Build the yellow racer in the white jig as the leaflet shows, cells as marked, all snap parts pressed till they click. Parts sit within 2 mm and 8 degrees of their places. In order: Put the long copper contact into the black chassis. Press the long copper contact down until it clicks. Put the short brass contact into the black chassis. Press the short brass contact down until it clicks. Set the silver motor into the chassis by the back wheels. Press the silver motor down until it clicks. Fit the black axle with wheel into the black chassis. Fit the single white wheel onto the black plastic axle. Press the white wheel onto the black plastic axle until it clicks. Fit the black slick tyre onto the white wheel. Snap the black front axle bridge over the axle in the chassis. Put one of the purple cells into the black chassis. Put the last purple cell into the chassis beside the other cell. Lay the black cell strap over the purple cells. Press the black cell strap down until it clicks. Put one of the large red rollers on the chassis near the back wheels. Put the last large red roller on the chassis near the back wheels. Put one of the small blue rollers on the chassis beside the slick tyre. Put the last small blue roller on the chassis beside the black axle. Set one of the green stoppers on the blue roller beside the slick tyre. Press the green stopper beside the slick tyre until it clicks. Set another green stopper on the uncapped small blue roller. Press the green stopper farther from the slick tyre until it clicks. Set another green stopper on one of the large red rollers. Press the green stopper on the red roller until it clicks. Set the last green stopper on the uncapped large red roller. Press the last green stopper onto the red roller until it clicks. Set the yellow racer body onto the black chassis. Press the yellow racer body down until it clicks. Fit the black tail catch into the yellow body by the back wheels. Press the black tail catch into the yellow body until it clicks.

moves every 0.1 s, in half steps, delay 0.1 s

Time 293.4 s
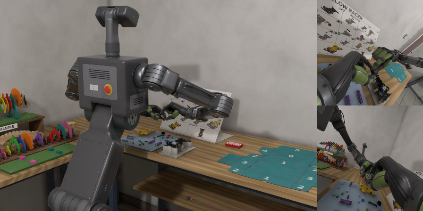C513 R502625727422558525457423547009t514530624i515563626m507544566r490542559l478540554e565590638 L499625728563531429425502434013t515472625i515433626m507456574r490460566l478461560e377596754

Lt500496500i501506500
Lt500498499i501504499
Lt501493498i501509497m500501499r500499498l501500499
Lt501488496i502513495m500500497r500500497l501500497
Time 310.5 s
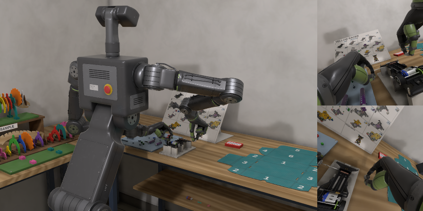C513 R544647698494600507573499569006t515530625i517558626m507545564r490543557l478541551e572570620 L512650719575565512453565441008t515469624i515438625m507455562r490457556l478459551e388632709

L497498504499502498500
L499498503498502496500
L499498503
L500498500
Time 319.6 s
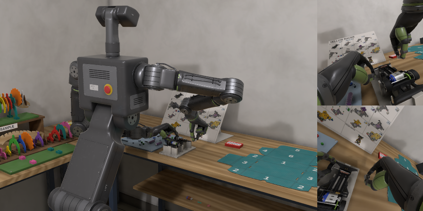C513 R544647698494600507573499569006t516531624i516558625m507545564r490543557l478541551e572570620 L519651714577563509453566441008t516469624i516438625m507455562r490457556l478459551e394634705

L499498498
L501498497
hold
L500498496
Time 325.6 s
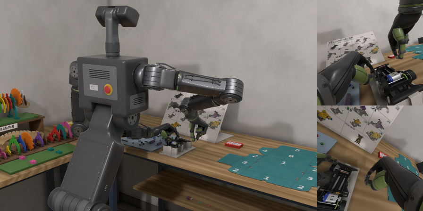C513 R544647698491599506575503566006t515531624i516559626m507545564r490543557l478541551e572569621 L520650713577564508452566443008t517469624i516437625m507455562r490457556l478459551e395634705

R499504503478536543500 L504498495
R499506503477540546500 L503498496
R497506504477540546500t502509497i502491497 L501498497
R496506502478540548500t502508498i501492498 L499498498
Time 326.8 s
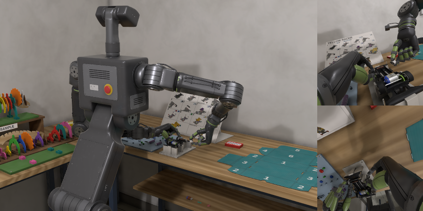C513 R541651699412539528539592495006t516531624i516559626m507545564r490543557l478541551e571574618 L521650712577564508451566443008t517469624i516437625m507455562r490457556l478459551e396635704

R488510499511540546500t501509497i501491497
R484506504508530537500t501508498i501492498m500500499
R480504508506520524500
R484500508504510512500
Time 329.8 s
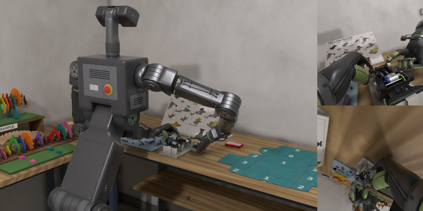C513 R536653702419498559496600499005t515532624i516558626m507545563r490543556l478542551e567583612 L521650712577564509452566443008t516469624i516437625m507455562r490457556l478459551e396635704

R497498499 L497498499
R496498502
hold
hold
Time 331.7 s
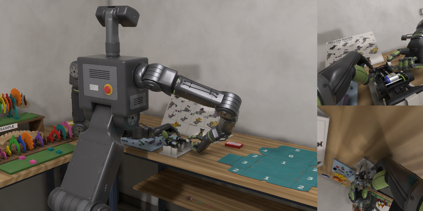C513 R536653702420498560496600499006t516531624i516559626m507545564r490543556l478542551e567583612 L521650712577564509452566442008t517469624i516437625m507455562r490457556l478459551e396635704

R493500499
hold
R495498503
hold
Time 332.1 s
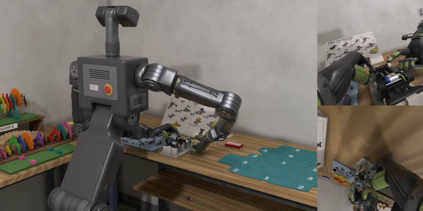C513 R535653702421499561498600498006t516531624i516559626m507545564r490543556l478542551e567583611 L521650712577564509452566442008t517469624i516437625m507455562r490457556l478459551e396635704

hold
R495496503t500510497i501490497
Rt501512496i502489496
Rt501513496i502487495m500500499
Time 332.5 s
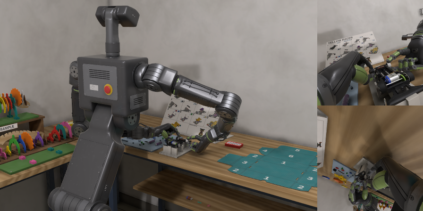C513 R535653702421499561498600498006t516531624i516559626m507545564r490543556l478542551e567583611 L521650712576564509452566442008t516469624i516437625m507455562r490457556l478459551e396635704

R494496501t501515496i502485495
R493496499t502516495i503483494
R495500498t502517495
R496502500
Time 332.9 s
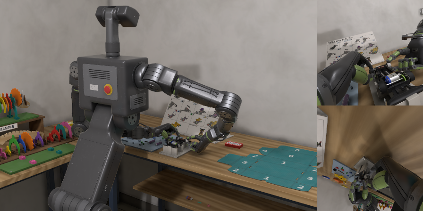C513 R535653702421499561498600498005t516532624i516559626m507545563r490543556l478542551e567583611 L521650713576564509452566442008t516469624i516437625m507455562r490457556l478459551e396635704

R497500504
R497498504t501512497i502488496
R499496503t500507498i501492498
R498494501
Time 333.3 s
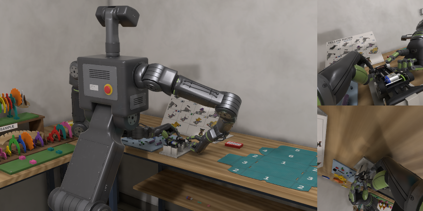C513 R535653702421499561498600498005t516532624i516559626m507545563r490543556l478542551e567583612 L521650712577564509452566442008t517469624i516437625m507455562r490457556l478459551e396635704

R497494499m500500501
hold
R495498498
hold
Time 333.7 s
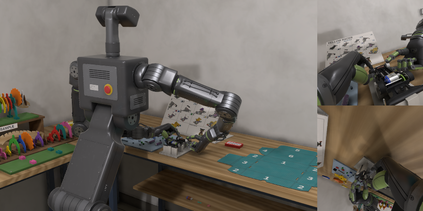C513 R535653702421499561498600498006t516531624i516559626m507545563r490543556l478542551e567583611 L521650712577564509452566442008t517469624i516437625m507455562r490457556l478459551e396635704

R496498500
R496498502
hold
hold
hold
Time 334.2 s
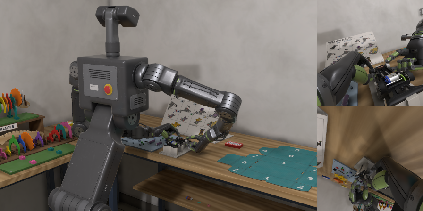C513 R534653703421499561498600498006t516531624i516559626m507545563r490543556l478542551e567583612 L521650712577564509452566442008t517469624i516437625m507455562r490457556l478459551e396635704

R497498499
R499498498
R503498496
R502498495
R502498495
R503496496
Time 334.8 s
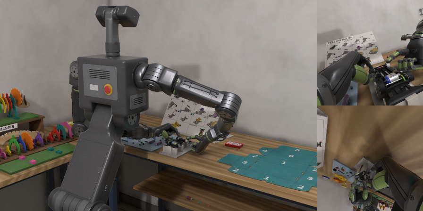C513 R535653702421499561498600498006t516531624i516559626m507545563r490543556l478542551e567583611 L521650712577564509452566442008t517469624i516437625m507455562r490457556l478459551e396635704

hold
hold
hold
hold
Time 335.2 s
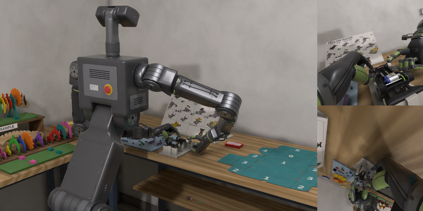C513 R536653701421499561498600498006t516531624i516559626m507545563r490543556l478542551e567583611 L521650712577564509452566442008t517469624i516437625m507455562r490457556l478459551e396635704

hold
R497498499499500498500
R495500498498500496500
hold
R495498498
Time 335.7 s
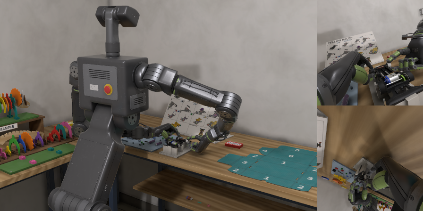C513 R535653701421501561499600497006t516531624i516559626m507545563r490543556l478542551e567582611 L521650712577564509452566442008t517469624i516437625m507455562r490457556l478459551e396635704

R496498500
R494498501
R495498503499500498500
hold
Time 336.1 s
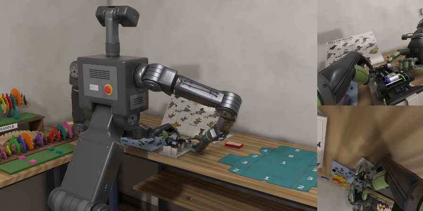C513 R535653702421501561499600497006t516531624i516559626m507545563r490543556l478542551e567582611 L521650712576564509452566442008t517469624i516437625m507455562r490457556l478459551e396635704

hold
R497496499
R496496500
R495496498
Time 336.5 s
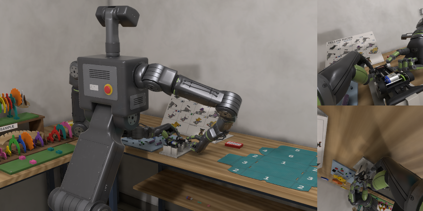C513 R535653702421502561500600497006t516531624i516559626m507545563r490543556l478542551e567582611 L521650712577564509452566443008t517469624i516437625m507455562r490457556l478459551e396635704

R494498497
R494500497
R495502498t500509498i501491497
R496502502t500511497i502489496
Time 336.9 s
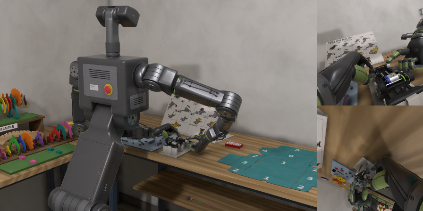C513 R535653702421502561500600497006t516531624i516558626m507545563r490543556l478542551e567582611 L521650712577564509452566442008t517469624i516437625m507455562r490457556l478459551e396635704

Rt500513496i502488495m500500499
R499496503t501515495i502487495
R499494503t501517495i502486495
R496494502t501515496i502487496
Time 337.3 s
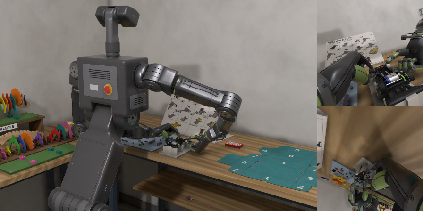C513 R535653702421502561500600497005t516531624i516558625m507545563r490543556l478542551e567582611 L521650712577564509452566442008t517469624i516437625m507455562r490457556l478459551e396635704

R495494498t501509498i502492498
R495498498t501507498
Ri501491497m500500501
Rt500507498
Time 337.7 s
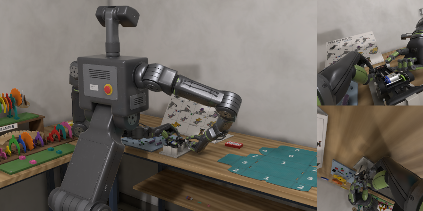C513 R534653702421502561500600497005t516531624i517559626m507545563r490543556l478542551e567582611 L521650712577564509452566442008t517469624i516437625m507455562r490457556l478459551e396635704

R496498500
hold
R496498500
Rt500510497i501491497
Rt500512497i502489496
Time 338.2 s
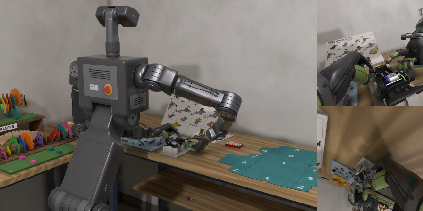C513 R534653702421502561500600497006t516531624i516558626m507545563r490543556l478542551e567582611 L521650712577564509452566442008t517469624i516437625m507455562r490457556l478459551e396635704

Rt500514496i502487495m500500499
Rt501515496i503486495
Rt500508498i501493498 Lt500492498i500509498
Rt500499500i500501500m500500501 Lt499500500i500501500
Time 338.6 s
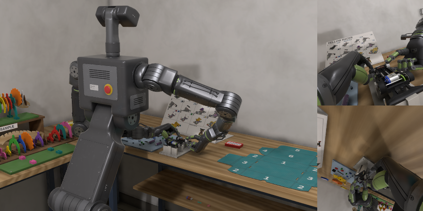C513 R534653702421502561500600497005t516531624i516558625m507545563r490543556l478542551e567582611 L521650712577564509452566442008t517469624i516437625m507455562r490457556l478459551e396635704

Rt500498500i499502500m500500501 Lt500502500i500498500
Rt500496500i499504500 Lt501504500i501496500
Rt500492500i499511500m500500502r500499502l500499501 Lt500511500i500490500m500501503r500501502l500501502
Rt499493500m500499505r500498504l501498505 Lt499522500i500478499m500501506r500503503l500501504
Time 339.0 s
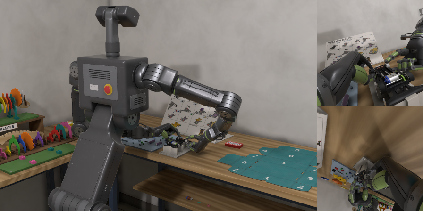C513 R534653702421502561500600497009t516529624i516560626m507545564r490543556l478542551e567582611 L521650712577564509451566443011t516471624i516434626m507455562r490457556l478459551e396635704

Rt499497500i500507500m500499504r500499503l500499503 Lt499529500i500472499m499500507r500501505l500501503
Rt499501500m500497505r500499506l501499506 Li499479500m499500506r500501503l501501505
Rm499500506l501499504 Li499489500m500500505r500499505
Ri500499500r500499505 Lt500507499m500501504r500501505l501501504
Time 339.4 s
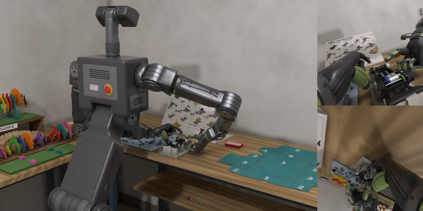C513 R534653702421502561500600497018t515523624i515570626m507543568r490541560l478540555e567582611 L521650712577564509452566443051t515497625i516407625m506456570r490459560l478460555e396635704

Rm499501504l500500502 Lt501506499m500501503l500500502
Rr500500502l500500501 Lr500501503
Rm500500501l500500501 L495494498t502506499m500500501l500500501
Rr500500501 L489484501
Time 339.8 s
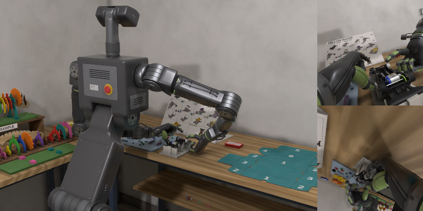C513 R534653702421502561500600497017t515524624i515570626m506543574r490540565l479539559e567582611 L521650713577564509452566443056t513501624i515404626m506457574r490460565l478461559e396635704

R501498493 L491472505500508504500t503504500
R509496482 L497468506502522512500
R519496467497498490500 L501470506506532520500t500498501e510460619
R530494450491494475500 L504478500506538524500t499497501
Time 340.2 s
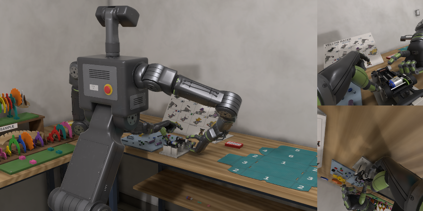C513 R535653700421502561500600497017t515524624i515569626m506543574r490540566l479539559e567582610 L520646713574567503444564447061t516506624i515404626m506457574r490460566l479461560e395632713

R539494437488490459500 L510484497505542527500t499497500
R542494430485486447500 L511488494505542527500
R546494433488484439500 L510488493507542526500t500499500
R553496443493482436500 L510490493509542525500
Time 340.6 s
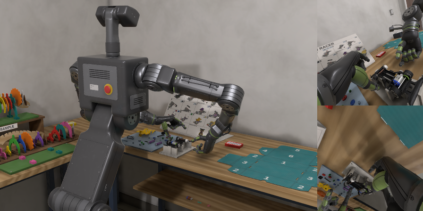C513 R543654687421530554528595489017t515524624i515569626m506543574r490540566l479539559e567571601 L521643712558580487421553471058t515503625i515404626m506457574r490460566l479461560e402618740

R560500455500482435500 L512492493511540526500e574384585
R563502465504480435500 L512494493513540525500e589370571
R557502479510478438500 L511496492512540523500e590368550
R547502491517476442500 L511496492514540522500
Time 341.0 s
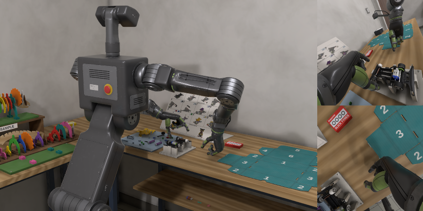C513 R557655676439566544571570495017t515524624i515569626m506543574r490540566l479539559e564564592 L523643710537591481407538503058t515503625i515404626m506457574r490460566l479461560e418594758

R533502498521474446500 L511496492516538518500
R518504504521472455500 L510496493517534516500
R506504508522470461500 L510498493516532514500
R494500510522468464500 L510500493515530512500
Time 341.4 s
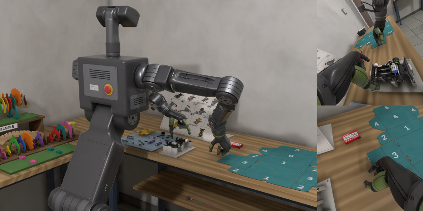C513 R566657675459580545591536518017t515524624i515569626m506543574r490540566l479539559e563563589 L524644708518597485408522533058t515503625i515404626m506457574r490460566l479461560e438566760

R481498512521466466500 L508500494515530512500
R471492513523462470500 L506500495515528512500e595408405
R458482511524456472500 L506498495513524511500e569440416
R447476507522454473500 L502500495510520511500e543472444
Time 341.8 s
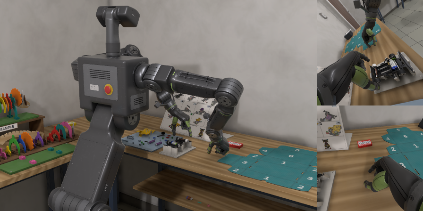C513 R564657678467581548588508546017t515524624i515569626m506543574r490540566l479539559e562565588 L526645708506600494416508554058t515503625i515404626m506457574r490460566l479461560e459542745

R453478505515464481500 L498500496507512505500
R466482504510474488500e494502489 Le506498495
R473484505508480489500e491502487
R478488500505484493500
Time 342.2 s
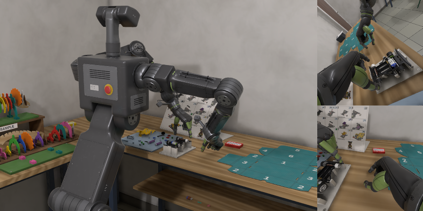C513 R555653679466581549573490568017t515524624i515569626m506543574r490540566l479539559e561564586 L526645708501600499422501563058t515503625i515404626m506457574r490460566l479461560e464539738

R487492500 Le501506502
R496496500502498499500
L497498499500500500500
hold
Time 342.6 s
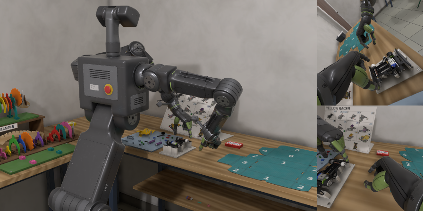C513 R552652679465580548567486572017t515524624i515569626m506543574r490540566l479539559e561565585 L526645708501600499422501563058t515503625i515404626m506457574r490460566l479461560e464539738

hold
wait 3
L496504500t500499500i500502500e500512504
L496512502t500493501i500508501m500500498r500500498l500500498e499518507
L496518502t500498500i500502500m500499500r500500499l501500500e502520504
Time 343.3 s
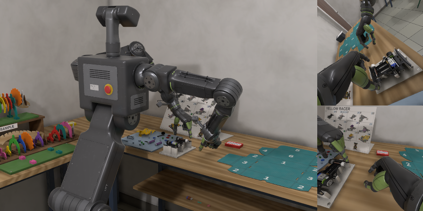C513 R552652679465580548568486572017t515524624i515569626m506543574r490540566l479539559e561565585 L526646708500600499422501563057t515502625i515404626m506457574r490460566l479461560e463540739

L498520501t500491501i500508501m500500498r500500498l500500498e504524503
L497518499t500501500i500499500m500500501r500500501l500500501e504524503
L497512499t500494500i500507500m500500499r500500499l500500499e502520504
L497506499500500500500t500502499i500498499m500500501r500500501l500500501
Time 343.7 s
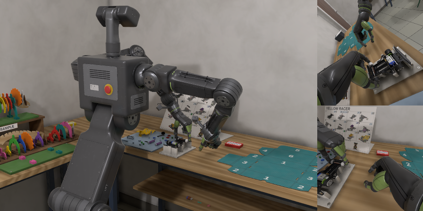C513 R552652679465580548568486572017t515524624i515569626m506543574r490540566l479539559e561565585 L526650708500600499422501563047t515496626i515411626m506456573r490460565l479461558e463545740

Lt500494500i500505500m500500499r500500499l501500499
Lt500505499i500493499m500500501r500500501l500500501
hold
Lt500506499i500493499l500500501
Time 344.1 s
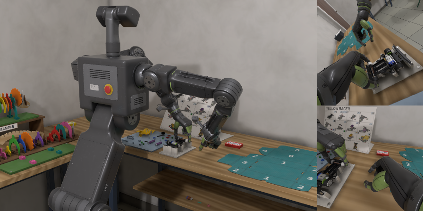C513 R552652679465580548568486572017t515524624i515569626m506543574r490540566l479539559e561565585 L526651708500600499422501563047t515495625i515411626m506456573r490460565l479461559e463546741

Lt500489500i500511500
hold
Lt500488500i500512500
Lt500497500i500503500
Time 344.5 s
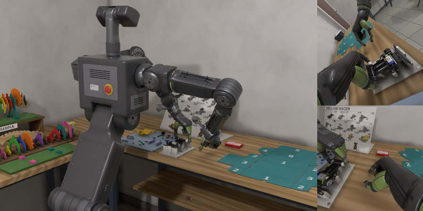C513 R552652679465580548568486572017t515524624i515569626m506543574r490540566l479539559e561565585 L526651708500600499422501563045t515494625i515412625m506456574r490460566l479461559e463546741

Lt501482499i502518499m500500498r500500498l500500498
Lt502464494i503536494m500500497r500500497l501500497
Lt504452488i505547488m500500497
Lt504452488m500500497r500500497l501499497
Lt504450485i507548485m500500497r500500497
Li508549485m500500497l500500498
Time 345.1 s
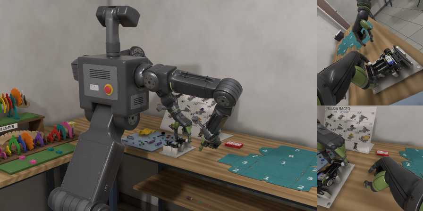C513 R552652679465580548568486572017t515524624i515569626m506543574r490540566l479539559e561565585 L526651708500600499422501563041t515491625i513414625m506456571r490460563l479461556e463546741

Lm500500497r500500497l500500498
Lt503455487i508549487m500500497l500500498
Lt502460489i507546489m500500497r500499497l500499498
Lt501465492i507541492m500500497l500499498
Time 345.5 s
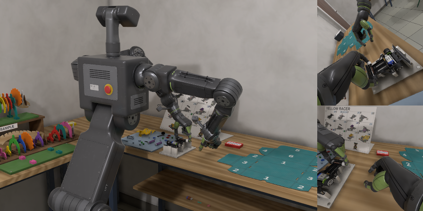C513 R552652679465580548568486572017t515524624i515569626m506543574r490540566l479539559e561565585 L526651708500600499422501563040t516489624i512412625m506456567r490460559l479460554e463546741

Lt500469494i506537494m500500497
Lt500471495i506534495m500499498r499499499l500499499
Lt501472495i503532495l500499499
Lt502470495i503533495r499499499
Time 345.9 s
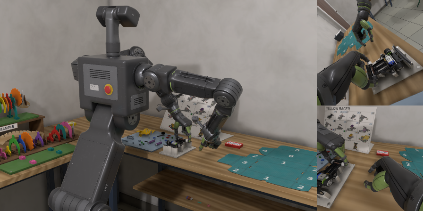C513 R552652679465580548568486572017t515524624i515569626m506543574r490540566l479539559e561565585 L526651708500600499422501563041t514490624i515413625m506456563r490459557l478459552e463546741

Lt503463492i503540491r500499499
Lt503466493i503537493
Lt503470495i502532496r500499500
Lt502488501i501516502m500501503r500500501
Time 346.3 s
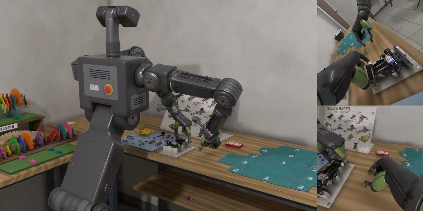C513 R552652679465580548568486572017t515524624i515569626m506543574r490540566l479539559e561565585 L526651708500600499422501563042t514491624i516413625m506455563r490458556l478458551e463546741

Lt502501502i499496502m500500506r500501504l501501502
Lt500516500i499486499m500501510l501501503
Lt500519498i500482497m500501508r500501507l501503506
Lt500517497m500500505l501502506
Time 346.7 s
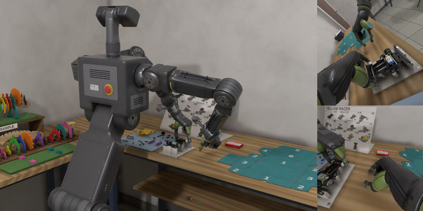C513 R552652679465580548568486572017t515524624i515569626m506543574r490540566l479539559e561565585 L526651708500600499422501563048t515495626i515409627m506456569r490459559l479459553e463546741

Li500493498m500500502r500501504l500501505
Lr500500502
Lr500500502
Lt500501500l500500501
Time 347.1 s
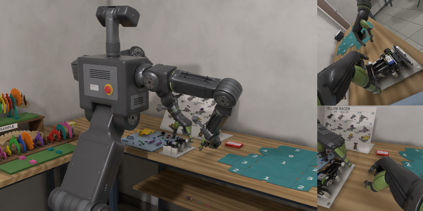C513 R552652679465580548568486572017t515524624i515569626m506543574r490540566l479539559e561565585 L526651708500600499422501563071t515511623i515394624m506456574r490460565l479461559e463546741

hold
hold
hold
hold
